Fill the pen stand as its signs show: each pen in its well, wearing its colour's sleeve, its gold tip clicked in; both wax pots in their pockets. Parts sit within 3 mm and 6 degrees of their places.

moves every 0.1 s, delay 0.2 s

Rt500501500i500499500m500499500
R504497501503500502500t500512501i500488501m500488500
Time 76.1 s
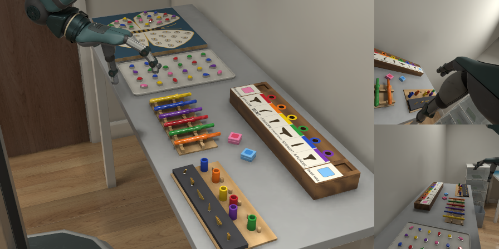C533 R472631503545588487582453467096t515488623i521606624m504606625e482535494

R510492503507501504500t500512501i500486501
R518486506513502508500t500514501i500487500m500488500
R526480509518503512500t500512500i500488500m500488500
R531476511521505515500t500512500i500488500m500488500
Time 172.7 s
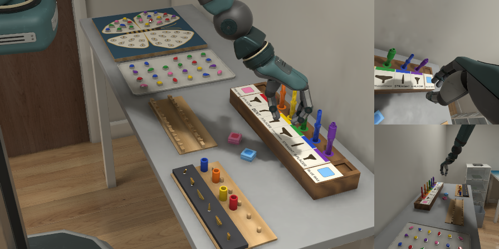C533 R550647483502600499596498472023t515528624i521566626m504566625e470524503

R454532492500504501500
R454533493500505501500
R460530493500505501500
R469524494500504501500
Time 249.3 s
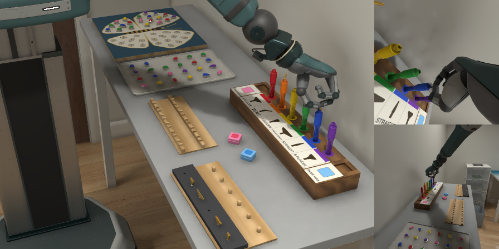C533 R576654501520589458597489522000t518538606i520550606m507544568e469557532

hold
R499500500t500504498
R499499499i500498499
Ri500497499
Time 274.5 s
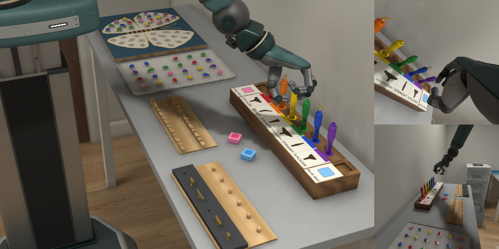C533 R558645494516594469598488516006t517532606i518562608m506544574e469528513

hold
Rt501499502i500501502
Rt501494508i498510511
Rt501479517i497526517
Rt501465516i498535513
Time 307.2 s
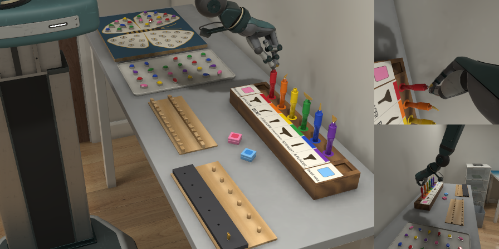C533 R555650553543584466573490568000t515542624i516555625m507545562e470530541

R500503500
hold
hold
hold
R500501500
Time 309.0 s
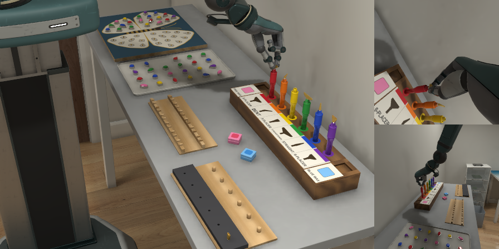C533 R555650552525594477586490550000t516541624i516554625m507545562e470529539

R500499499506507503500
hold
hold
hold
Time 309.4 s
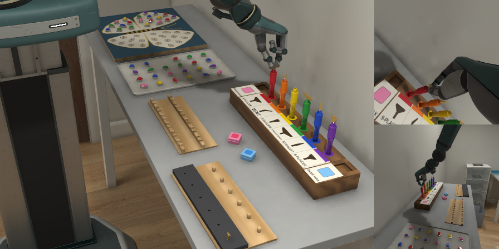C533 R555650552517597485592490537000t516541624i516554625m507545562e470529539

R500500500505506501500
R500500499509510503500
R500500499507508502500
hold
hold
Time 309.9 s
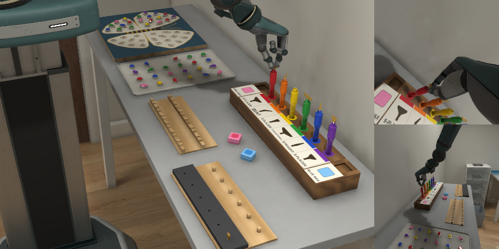C533 R555650552514598490595490530000t516541624i516554625m507545562e470529538

Rt501506498i501494498
Rt500502499i500498499
Rt500499500i500501500
Rt500497500i500503500
Rt500495500i499505500
Rt500493500i499507500m500499505
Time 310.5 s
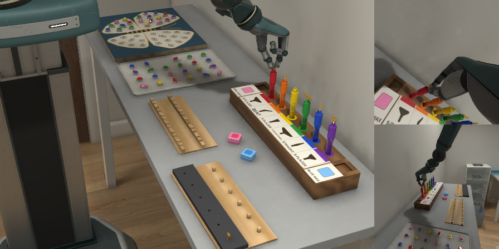C533 R555650552513599492596489527000t515540624i516555625m507545562e470529538

Ri499505500m500499504
Rm500499507
R500498499m500500504
R499489496
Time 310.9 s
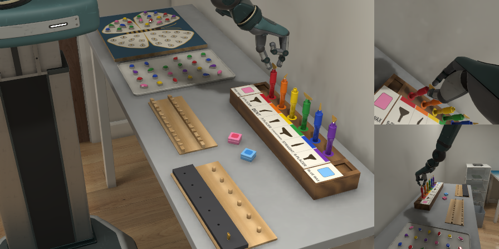C533 R555650552513599492596489527005t515533624i515561625m507544566e470529538

R497480489499501500500m499500502
R491482472497502499500m499500502
R486490455496503499500m500500502
R483498446495504499500m500500502
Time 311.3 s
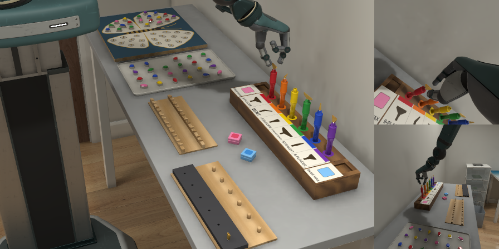C533 R555646550513599491596489527006t515532624i515562625m507544570e468526537

R483501443494504498500m500500502
R483504443494504498500m500500502
R484506443494505499500
R484509443494505500500
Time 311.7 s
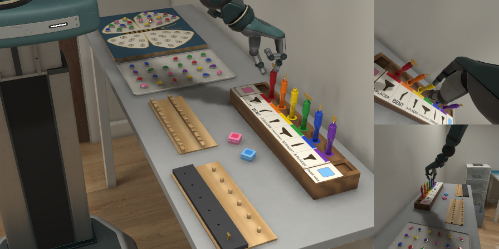C533 R548644530515597484597489522006t515532624i515562625m506543573e465521528

R483511443494505500500
R483512444493505499500
R483513444493505499500
R484515444494505500500
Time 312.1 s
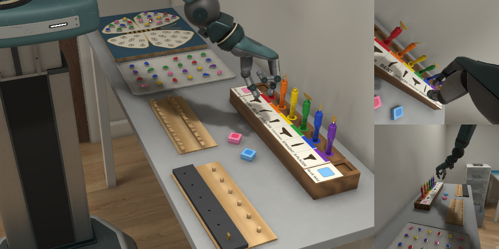C533 R542647507515596474598489516006t515532624i515562625m506543574e465521518

R484516444494505501500
R484517445494505501500
R484518445494505500500
R483519445494505501500
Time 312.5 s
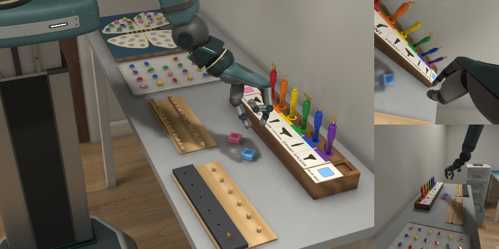C533 R536653484513593465599490510006t515532624i515562625m506543574e466526507

R483518445493505501500
R483518446493505501500
R484518446494505501500
R484518446494505502500
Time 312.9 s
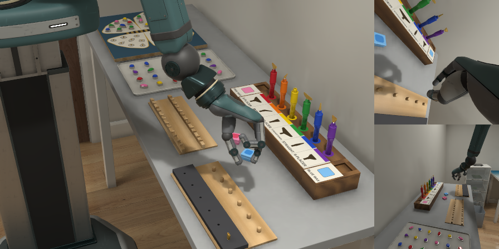C533 R529662459508589455600492503006t515532624i515562625m506543574e465535492

R484517448494504502500
R486514457495503502500
R490510468496502501500
R494505482
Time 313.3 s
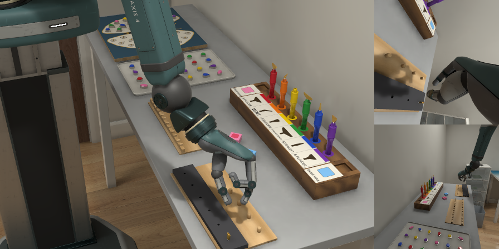C533 R523668440504586448600494498006t515532624i515562625m506543574e463542483

R497502493499501500500
hold
hold
R500508500
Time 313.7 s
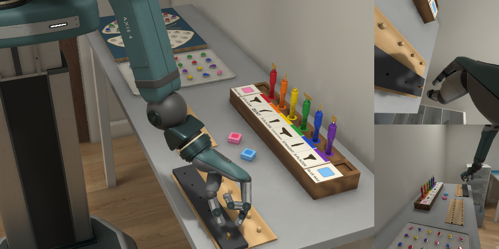C533 R521671431502584445600495496006t515532624i515562625m506543574e462546479

R500516500
R500520501
R501516500
R500509501
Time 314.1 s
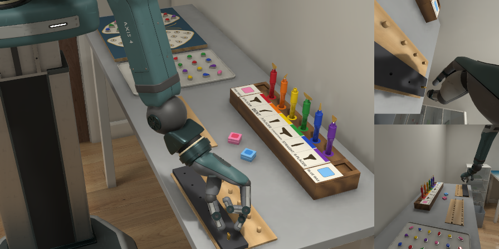C533 R521675431502584445600495495006t515532624i515562625m506543574e463550478

hold
R500500500
hold
Rt500504500i501496500
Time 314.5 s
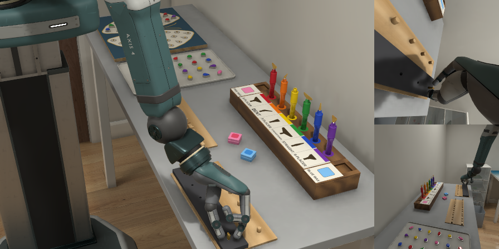C533 R521679431502584445600495496006t515532624i515562625m506543574e464552478

hold
Rt500504500i501496500
Rt500504500i500496500
Ri500496500
Rt500504500i500495500
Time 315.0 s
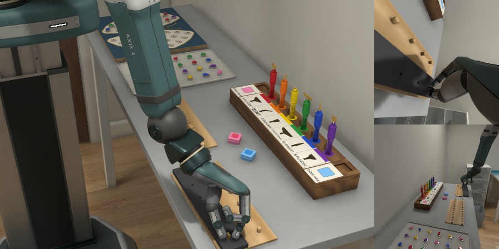C533 R521679431502584445600495496000t515536624i516558625m506543574e464553478

Rt500504500i501495500
Rt499500500i500497500
Rt500504498i501495498
Rt501509497i502491496m500500497
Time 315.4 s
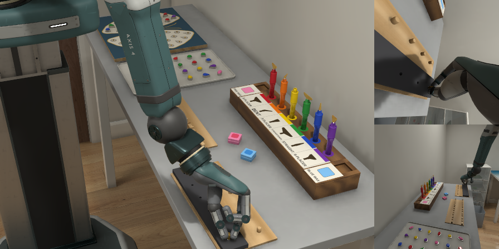C533 R521678431502584445600495496000t515539625i516555626m506543574e464553478

Rt501512495i502490495
Rt501511496m500500497
Rt501511496i501490496m500500497
Rm500500497
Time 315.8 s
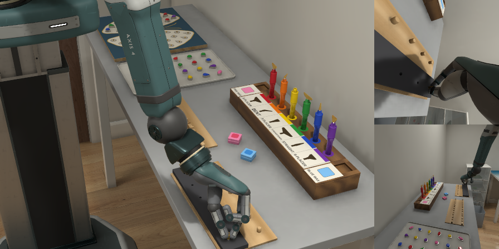C533 R521679431502584445600495496000t515540624i517553625m506543572e464553478

R501499500i502489496m500500497
R500497500m500500497
R500495500
R500491500m500500497
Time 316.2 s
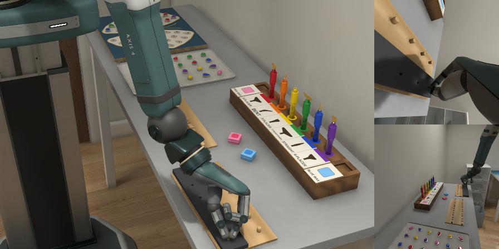C533 R521678431502584445600495496000t515540624i517554625m507544568e463552478

R500489500
hold
R499497500m500501498
hold
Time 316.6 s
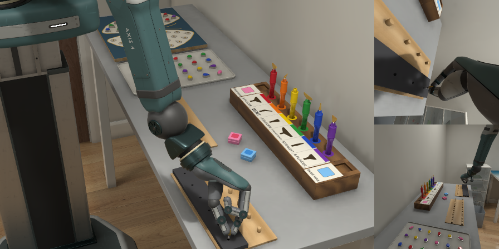C533 R521675431502584445600495496000t515540624i517554625m507544565e463550478

hold
R502490505500499500500
R505480511500498500500
R512477525500495499500
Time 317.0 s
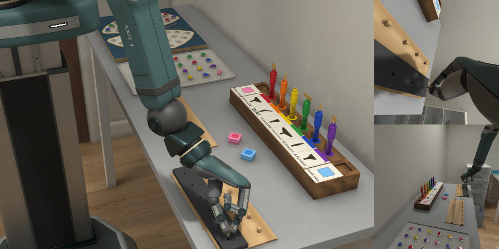C533 R521674431502584445600495496000t515540624i517554625m507545563e463549478

R517480538500493499500
R520481546500492499500
R521481547501491499500
R521481547501491499500
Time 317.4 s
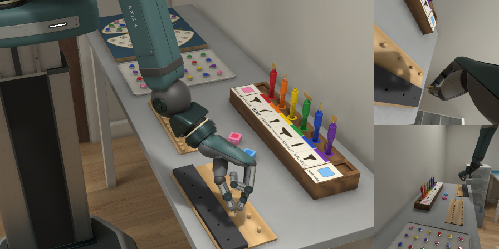C533 R526665443507584446600494503000t515540624i517554625m507545563e464539487

R521482547501491499500
R522482548501491499500
R522483548501491499500t502510497
R522483548501491499500
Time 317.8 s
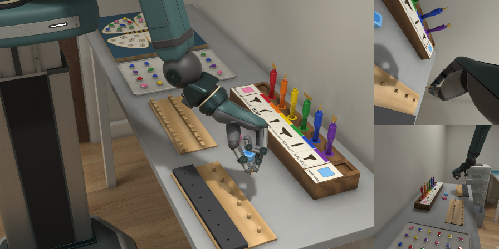C533 R534658459514584447599493514000t515540624i517554625m507545563e466534495

R521485549501490500500
R522485549500490499500
R522487549501491499500
R522488549501491499500
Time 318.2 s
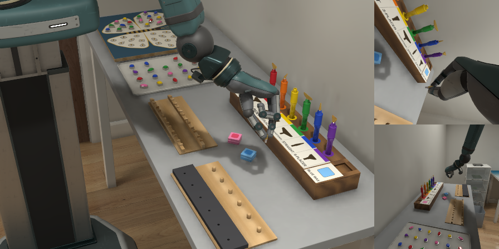C533 R543651479521584450596492527000t516540624i517554625m507545563e467529506

R522490550501491499500
R522492551501491499500
R523494551501491499500
R522498550501492499500
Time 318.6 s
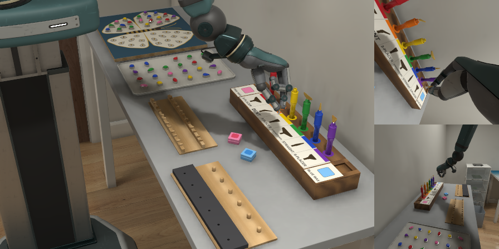C533 R552647499529584454591491539000t516540624i517554625m507545563e468527516

R521500549501492499500
R517501541501493499500
R512502530501495500500
R506502516
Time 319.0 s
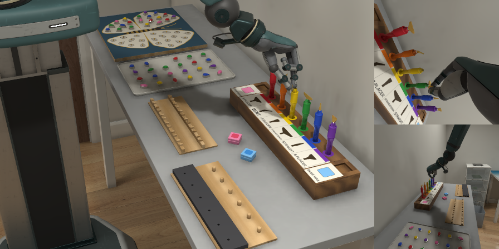C533 R562645522535584459585489551000t516540624i517554625m507545563e471529527

hold
hold
R500499501
hold
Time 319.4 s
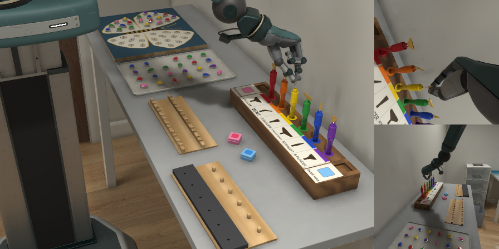C533 R564646527536585461584489553000t516540624i517554625m507545563e472531529

hold
R501501500
R502502500499499500500
R501503500
R500504500
R499504500
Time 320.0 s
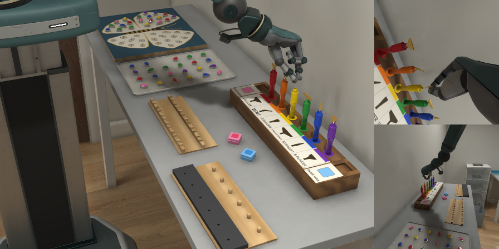C533 R565646528537584461583489554000t516540624i517554625m507545563e472531529

R500504500
R500504500
R500503500
hold
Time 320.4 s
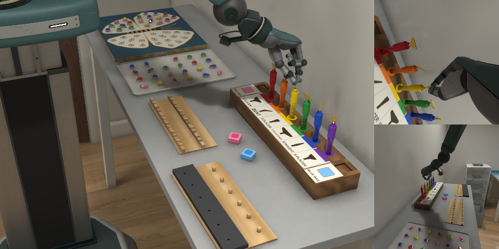C533 R565648528537584461583489554000t516540624i517554625m507545563e473532529

hold
R500502500t503510496
R500503500
R500504500
R499505500
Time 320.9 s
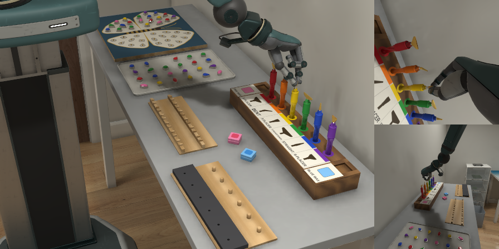C533 R565649528537584461583489554000t516540624i517554625m507545563e473533529

R499505500
R500505500
R500504499
hold
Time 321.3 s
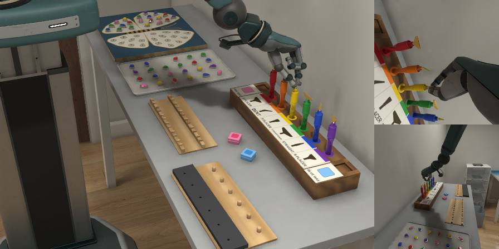C533 R565650528537584461583489554000t516540623i517554625m507545563e474534529

hold
R500502500
R500500500
R499498500
R499498500
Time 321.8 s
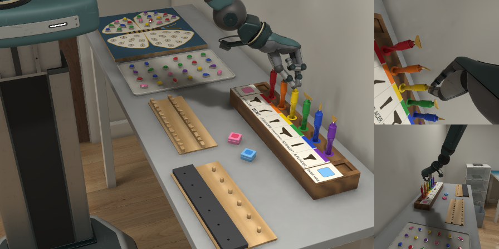C533 R565650528537584460583489554000t516540623i517554625m507545563e474534529

hold
R500499500
hold
R500499500501501500500
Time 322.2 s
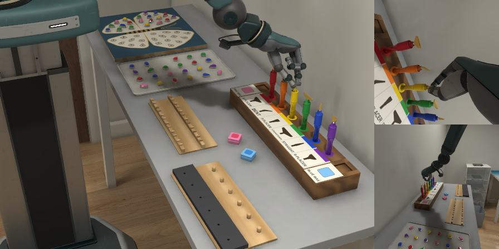C533 R565650528537584461583489554000t517540624i517554625m507545563e473534529

R501499499505504502500t501509498i501491497
R501499499508507505500t501508498
R501499498510509505500
R501499498510509505500i501491497
R501499499507506503500i501492497
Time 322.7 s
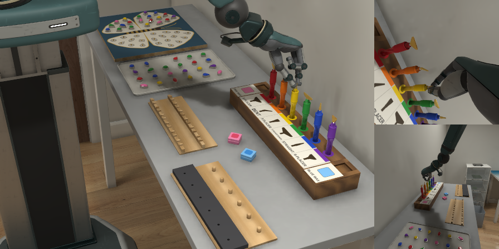C533 R565650528532588464586489549000t517540624i516554625m507545563e473533529

hold
Rt501507497
R499500500500500500500
hold
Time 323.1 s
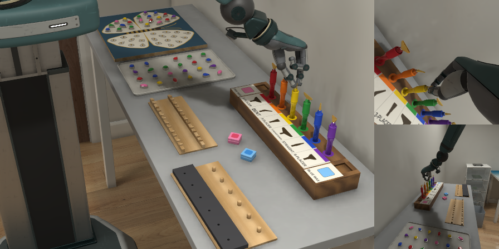C533 R565650527525592470591489540000t516540624i516554625m507545563e473533528

hold
hold
Rt501504499i501496499
Rt500501500i500501500
Rt500498500i500502500
